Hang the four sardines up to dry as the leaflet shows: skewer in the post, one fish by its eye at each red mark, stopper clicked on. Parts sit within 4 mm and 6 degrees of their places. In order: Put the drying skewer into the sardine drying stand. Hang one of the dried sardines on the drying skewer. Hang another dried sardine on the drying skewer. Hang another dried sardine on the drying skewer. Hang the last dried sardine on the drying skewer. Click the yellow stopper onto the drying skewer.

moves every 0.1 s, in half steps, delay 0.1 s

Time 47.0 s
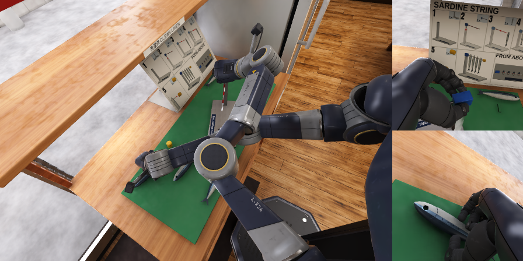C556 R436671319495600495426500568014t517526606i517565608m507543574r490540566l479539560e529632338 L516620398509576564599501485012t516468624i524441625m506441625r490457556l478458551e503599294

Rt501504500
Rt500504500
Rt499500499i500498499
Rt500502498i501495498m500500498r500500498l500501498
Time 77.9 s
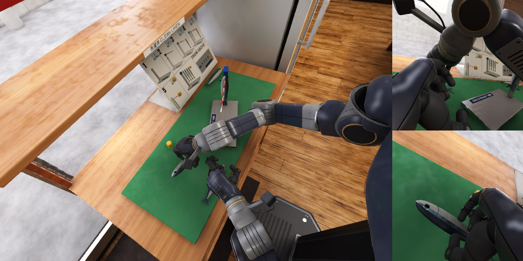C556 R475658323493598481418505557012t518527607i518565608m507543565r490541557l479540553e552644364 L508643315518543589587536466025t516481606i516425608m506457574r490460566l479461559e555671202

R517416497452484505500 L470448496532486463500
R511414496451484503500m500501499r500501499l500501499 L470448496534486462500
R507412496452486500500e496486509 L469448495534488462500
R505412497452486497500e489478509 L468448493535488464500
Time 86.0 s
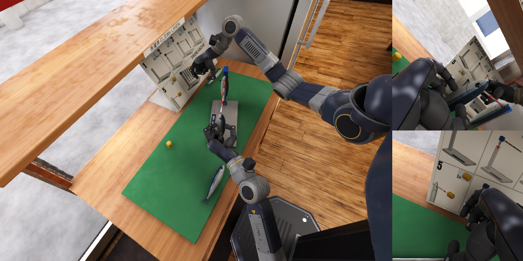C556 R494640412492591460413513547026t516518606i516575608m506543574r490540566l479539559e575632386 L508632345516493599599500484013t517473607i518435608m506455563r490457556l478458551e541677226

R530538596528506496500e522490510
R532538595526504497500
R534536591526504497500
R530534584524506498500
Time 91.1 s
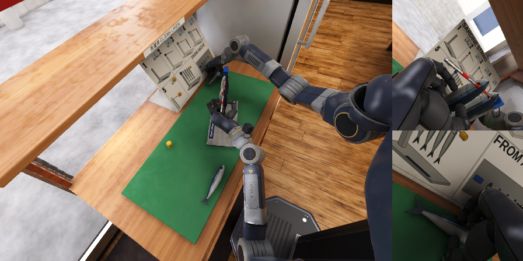C556 R507671450496600494417500556013t517526607i518564609m506543574r490540566l479539559e583638384 L513632375517491598599500483013t517473607i518435608m506455563r490457556l478458551e527673250

Rt500503498i501496497m501500498r500500498l500501498 L505498525
R501498497m501500497r500500497 L504498514
Rt500504499i501494498l501500497 L502498503500498500500
Rt500504498i501493498m500500497r500500497l501500498
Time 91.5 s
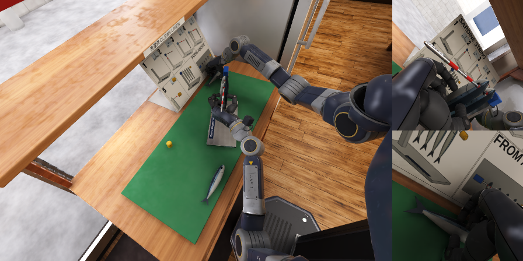C556 R508672450496600494417500556012t518527607i518564608m507543572r490541563l479540557e583639384 L513632380516491598599500484013t517473607i518435608m506455563r490457556l478458551e526671256

Rt500504498m500500497r500500497l501500498 L501498497
Rt499505498i501492497m500500497l500500498
Rm500500497r500500497l500500498
R501494497e503492505 Lt500498499i501504499
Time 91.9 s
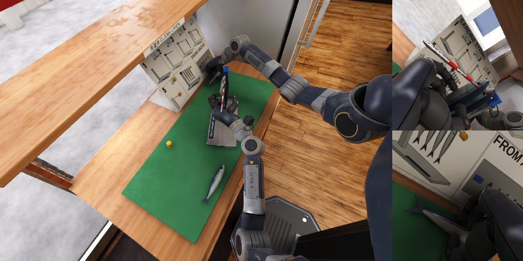C556 R508671450496600494417500556012t518527607i518564608m507543568r490540561l479539555e583638384 L513632380516491598599500484013t517473607i518435608m506455563r490457556l478458551e526671257

R501490497m500500497r500501497l500501498 Lt501500500i500501500
R502480496 Lt500502500i500498500
R504468495501498502500 Lt499504500i499497499
R513462490505494504500m500501498r499501498l500501499 Lt499505501i499495500
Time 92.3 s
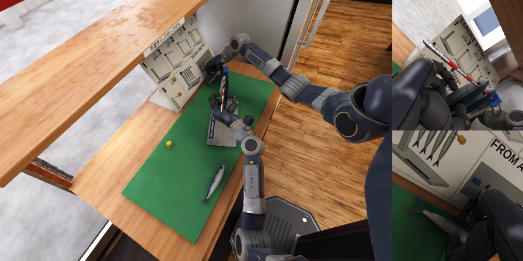C556 R508669450496600494417500556012t517527607i517564609m507543565r490541558l479540553e584637385 L513632380516491598599500484014t518474607i518434609m506455563r490457556l478458551e526671257

R527462480509486508500 Lt499507500i499491500m500501505r500502504l500500503
R543466466515478514500 L500500493i499493500m500500506r500501503l500501503
R556470454519470521500m500501499r500501499l500501499 L499500487t499503499m500500506r500502507l501502506
R562470443523464524500 L498500476500502500500i500499499m500500506
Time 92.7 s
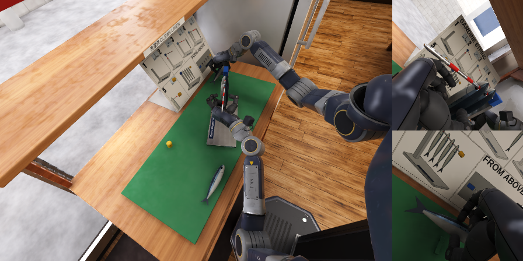C556 R514661445488599503411488544012t517527607i517564609m507544564r490542556l478541552e591642383 L513632380516491598599500484026t517481607i516425608m506455568r490458559l478459554e526671256

R560468436525462523500 L496502465m500501505r500500504l500500503
R552468431525462520500e549546453 L497504463500506496500m500501504r500500502l500500502
R547468429524462521500e542540453 L501508465499514491500r500500502l500500502
R542468425524462521500 L505508469499520487500
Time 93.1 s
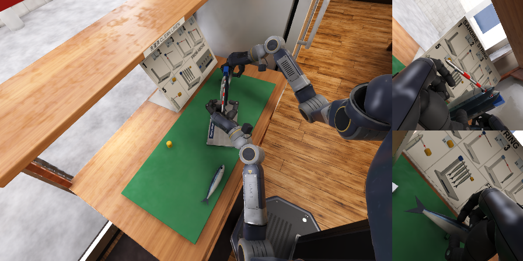C556 R526654432469594516407466514013t517527607i517564609m507545563r490543556l478542551e604655372 L513633373519491598598498480026t516482606i517425607m506456574r490459564l479460558e527673250

R537466421525462520500 L508508474500524484500
R531464418524460518500 L512504472502526483500r500501501l500501501
R526462416523460519500 L515500466502524483500
R522462414523460519500 L516496461502522483500
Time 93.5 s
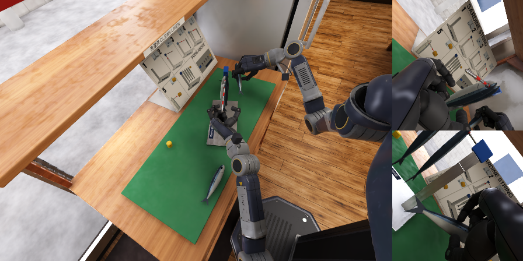C556 R533646415450584521414453480013t517527607i517564609m507545563r490543556l478542551e609663362 L515634367535488593592486463026t516482606i517425607m506456574r490460566l479461560e527675243

R518460411523460517500 L518492455503522482500
R515458410522462515500 L519488452504520484500
R510458409522460515500e506504490 L519484450506520483500
R508458410522460515500e503500498 L518480448507520484500
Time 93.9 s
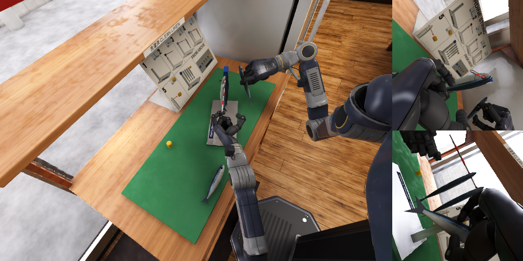C556 R536637396434573519430450448013t517527607i517564609m507545563r490543556l478542551e609666356 L519632357547480586583476449026t516482606i517425607m506456574r490460566l478461560e528676234

R505456409520460514500e498498504 L519474445508520486500
R501454409519460512500e495496512 L518466443510522485500
R498452409519458512500e493490520 L517456442512526484500
R496452410519458512500e490486527 L516444440514528488500
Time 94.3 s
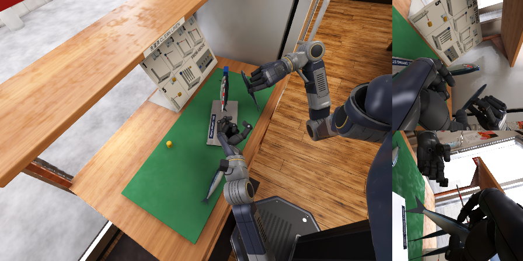C556 R536627376423563509455455423013t517527607i517564609m507545563r490543556l478542551e610666356 L523625344556468576570470435026t516482606i517425607m506456574r490460566l478461560e535677227

R495450411519458512500e487482533 L512430440515532489500
R494448413517458513500e485476541 L504420447516534491500
R492446414514458513500 L498412457516536495500
R493446416513458511500 L495418468514534496500
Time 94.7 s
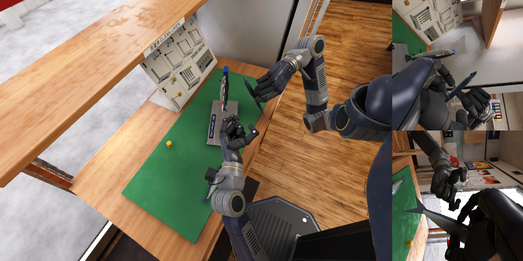C556 R535616356417555492485464408013t517527607i517564609m507545563r490543556l478542551e607662364 L526609332570456557550473418026t516482606i517425607m506456574r490460566l478461560e532677227

R493444419513458511500 L495436480512526497500
R494444421513458511500 L496458489508516498500
R494446425511460512500 L500478493504508500500
R495454438508466509500e454454536 L502492496
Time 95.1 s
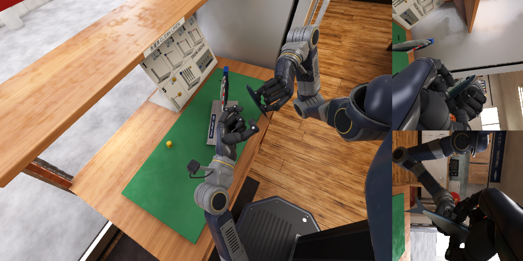C556 R533604338419551471518475405013t517527607i517564609m507545563r490543556l478542551e598652376 L525597327577452541535479409026t516482606i517425607m506456574r490460566l478461560e515673230

R497466458504474507500e466464524 L507496500
R498480476503484505500 L515492505
L524486509
L528482512
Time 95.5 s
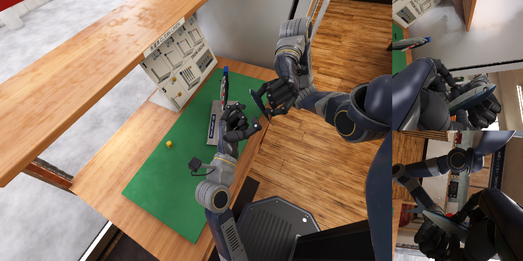C556 R532597330423549460535480409013t517527607i517564609m507545563r490543556l478542551e590644382 L527595328578452541535479409026t516482606i517425607m506456574r490460566l478461560e513672231

L528482512
L521486509
L514490504
L507496500
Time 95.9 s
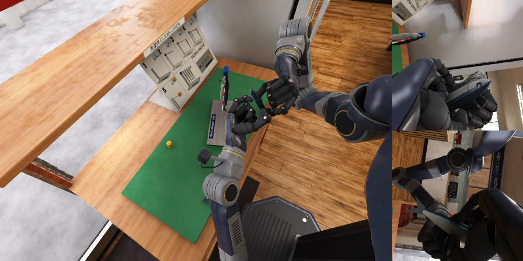C556 R532597330422548460535479409013t517527607i517564609m507545563r490543556l478542551e590644382 L532592331578452541535479409026t516482606i517425607m506456574r490460566l478461560e510671234

L503498498
R502498496
hold
Rt498505497i502492496
hold
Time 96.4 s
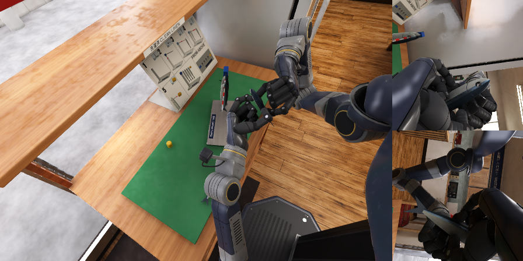C556 R532597330422548460535479409013t517527607i517564609m507545563r490543556l478542551e590644382 L532592331578452541535479409026t516482606i517425607m506456574r490460566l478461560e509670235

R501500497
hold
R502500499
hold
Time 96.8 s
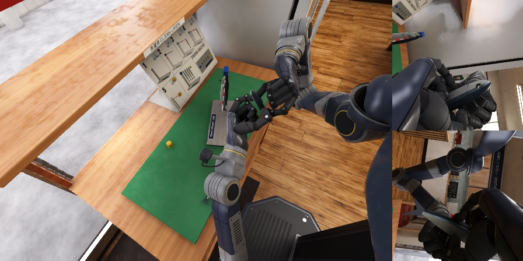C556 R532597330422548460535479409013t516527607i518564609m507545563r490543556l478542551e590644382 L532592331578452541535479409026t516482606i517425607m506456574r490460566l478461560e509670235

hold
hold
L501498497503498501500t501495500i500505500
L501500497507496500500
L502500496507496500500
